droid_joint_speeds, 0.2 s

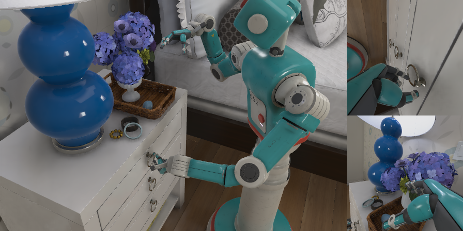R joints 2 45 73 132 -87 87 -139, 270 -291 360, 50 60 -62, 87 -38 33, 63, tips 10 -8 81, 14 69 82, 3 70 83, -8 70 80, -19 69 68. L joints 47 11 -57 66 77 -41 126, 405 -85 71, 26 -97 0, 0 0 100, 14, tips 10 -14 82, 10 -47 83, 4 -29 49, -7 -26 43, -14 -26 40. Torso joints 180. Camera 586 650 812, -26 -76 -60, -95 32 0

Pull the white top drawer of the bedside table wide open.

[0.00, 0.00, 0.00, 0.01, 0.00, 0.00, 0.01, 0.00, 0.000, 0.000, 0.000, 0.000, 0.000, 0.000, 0.000, 0.000, 0.000, 0.000, 0.000, 0.000, 0.000, 0.000, 0.000, 0.14, -0.29, 0.02, -0.42, 0.07, 0.00, -0.17, 0.77, 0.000, 0.000, 0.000, 0.000, 0.000, 0.000, 0.000, 0.000, 0.000, 0.000, 0.000, 0.000, 0.000, 0.000, 0.000, 0.000]
